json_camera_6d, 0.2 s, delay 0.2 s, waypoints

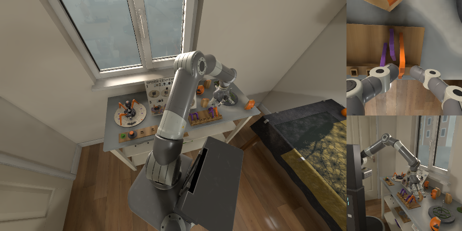R 358 -86 949, 8 58 81, 96 -26 10, 16, tips 0 -20 175, 30 125 157, 0 19 178, -30 123 159. Base. Head -63 53. Camera 829, 0 -60 -80
{"arm": {"position": [0.358, -0.086, 0.949], "rotation": [-0.268, -0.770, 0.579, 0.960, -0.262, 0.097], "gripper": 0.016, "thumb": [0.000, -0.020, 0.175], "index": [0.030, 0.125, 0.157], "middle": [0.000, 0.019, 0.178], "ring": [-0.030, 0.123, 0.159]}, "base": [0.000, 0.000, 0.000], "head": [-1.102, 0.924]}

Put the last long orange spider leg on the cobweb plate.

{"arm": {"position": [0.358, -0.075, 0.964], "rotation": [-0.272, -0.771, 0.576, 0.959, -0.265, 0.098], "gripper": 0.016, "thumb": [0.000, -0.020, 0.175], "index": [0.030, 0.125, 0.157], "middle": [0.000, 0.019, 0.178], "ring": [-0.030, 0.125, 0.157]}, "base": [0.001, 0.000, 0.001], "head": [-1.101, 0.924]}
